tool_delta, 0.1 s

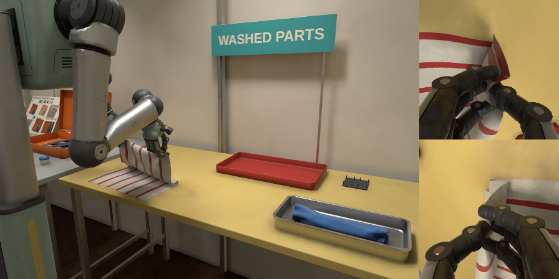R -194 337 1147, 19 93 30, -49 36 -79, 0, tips 0 -7 144, 23 -3 143, 0 9 149, -23 -4 143. L -416 335 1321, 19 93 30, 51 -36 79, 0, tips 0 8 145, 23 2 143, 0 -10 149, -23 6 143. Base. Camera 1281, -1 24 97, 100 2 0

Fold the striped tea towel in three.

R500469487505501500500t500514493i500500500m500486494r500499499 L503516483495500500500t500485492i500500500m500516494r500501499 B500500500
